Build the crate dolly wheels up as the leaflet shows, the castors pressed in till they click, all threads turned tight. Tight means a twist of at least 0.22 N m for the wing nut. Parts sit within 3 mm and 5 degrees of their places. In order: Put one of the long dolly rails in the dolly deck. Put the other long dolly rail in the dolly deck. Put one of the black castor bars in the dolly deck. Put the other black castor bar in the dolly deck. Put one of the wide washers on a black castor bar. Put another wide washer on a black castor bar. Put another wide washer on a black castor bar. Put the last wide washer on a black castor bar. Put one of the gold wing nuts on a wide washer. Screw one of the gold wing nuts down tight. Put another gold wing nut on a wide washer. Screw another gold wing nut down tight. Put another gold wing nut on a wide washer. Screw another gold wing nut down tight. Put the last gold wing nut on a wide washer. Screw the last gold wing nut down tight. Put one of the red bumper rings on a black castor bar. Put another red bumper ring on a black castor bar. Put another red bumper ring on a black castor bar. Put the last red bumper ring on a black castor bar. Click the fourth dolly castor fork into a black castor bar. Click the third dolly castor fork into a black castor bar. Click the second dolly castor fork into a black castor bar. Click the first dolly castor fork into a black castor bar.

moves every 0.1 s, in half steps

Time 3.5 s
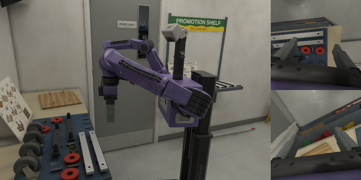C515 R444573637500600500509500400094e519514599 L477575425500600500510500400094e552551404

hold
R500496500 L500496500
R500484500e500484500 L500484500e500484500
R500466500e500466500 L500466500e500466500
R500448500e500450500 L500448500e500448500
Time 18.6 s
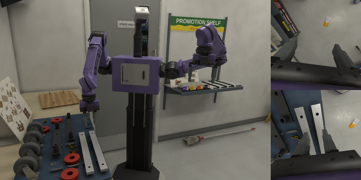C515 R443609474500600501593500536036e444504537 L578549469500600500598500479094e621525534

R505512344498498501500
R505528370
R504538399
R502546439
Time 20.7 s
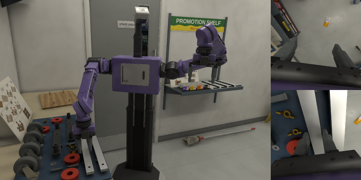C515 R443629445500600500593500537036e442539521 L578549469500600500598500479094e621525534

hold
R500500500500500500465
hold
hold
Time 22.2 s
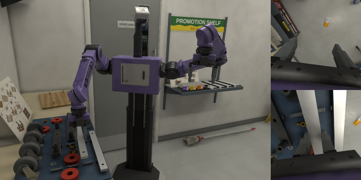C515 R433618456500600499593500538030e437519528 L578549469500600500598500479094e621525534

R394470629503498500500e454404568
R393476632503498500500
R393480635503496500500
R393484635
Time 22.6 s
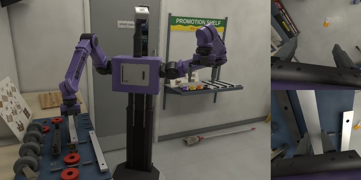C515 R416614476500600499592500539030e430504539 L578549469500600500598500479094e621525534

R394486637503496500500
R396490638
R397492640503496500500
R397494640
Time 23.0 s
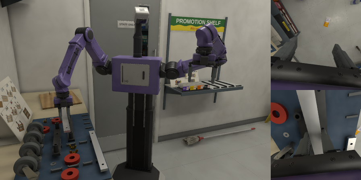C515 R400612497500600500591500541030e420496551 L578549469500600500598500479094e621525534

R398496641501496502500
R401496642
R402498643501496502500
R405498643
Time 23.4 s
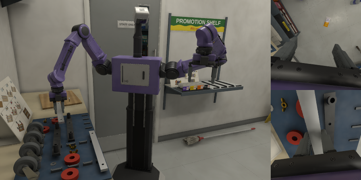C515 R384611519499600499590501543030e411491565 L578549469500600500598500479094e621525534

R406498645503496500500
R408500647e471492572
R412500648502496499500e486492553
R412500648e495494532
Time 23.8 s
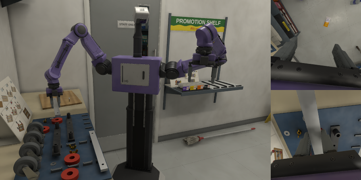C515 R369612541500600500589500545030e405490578 L578549469500600500598500479094e621525534

R413498650501498502500e496498521
R414498652503498503500e492504512
R413498653503496503500e485508507
R414498654e477514503
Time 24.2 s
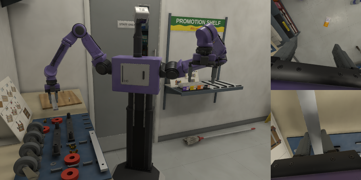C515 R356612564500600499589500546030e403490582 L578549469500600500598500479094e621525534

R417498655501496502500e469522500
R418498656e461528496
R421500657e452538495
R424500657504498502500e445546496
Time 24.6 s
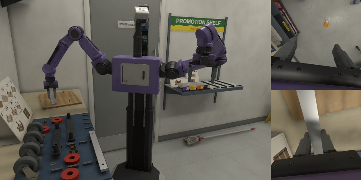C515 R343612588501600499588500548030e397494582 L578549469500600500598500479094e621525534

R424502657504496502500e438558496
R425504658e432566501
R425506656e429576511
R430510652503498503500e431578532
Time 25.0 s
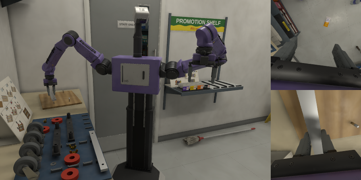C515 R331614613501600500587499550030e387504583 L578549469500600500598500479094e621525534

R437512636e441574545
R448516617e448572544
R462518587501498502500e461562534
R475518559
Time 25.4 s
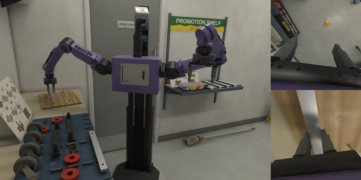C515 R322617632500600500586500550030e378516590 L578549469500600500598500479094e621525534

R485514533
hold
hold
hold
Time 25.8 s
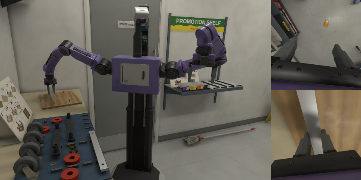C515 R320619636500600500586500551030e376519592 L578549469500600500598500479094e621525534

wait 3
R502496499
hold
hold
R502496499
hold
hold
R499506498
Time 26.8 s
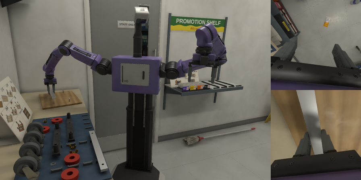C515 R320618636500600500586500551030e376519592 L578549469500600500598500479094e621525534

R496516495
R496520495
R497520497
R500516500
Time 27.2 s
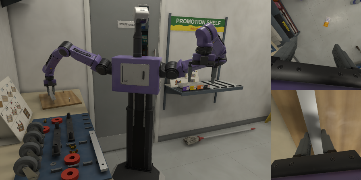C515 R319622635500600500586500551030e375521592 L578549469500600500598500479094e621525534

R500514500
R500508500
hold
hold
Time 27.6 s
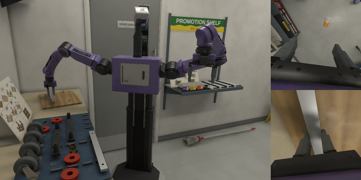C515 R319624635500600500586500551030e375522593 L578549469500600500598500479094e621525534

hold
R503504500
R504510502
R504512502
R503512500
